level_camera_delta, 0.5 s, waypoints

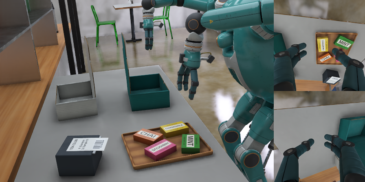R 33 377 1667, -7 96 -28, 9 -27 -96, 27, tips 0 -23 146, 12 21 147, -12 21 147. L 147 399 1024, -15 99 -2, 19 1 -98, 70, tips 0 44 146, 12 -43 147, -12 -43 146. Base. Camera 550, -3 35 94, 100 8 0

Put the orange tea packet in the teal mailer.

R500500501500500500499t500500500i500500500m500499499 L500500501500500500501t500500500i500500500m500500500 B476561514
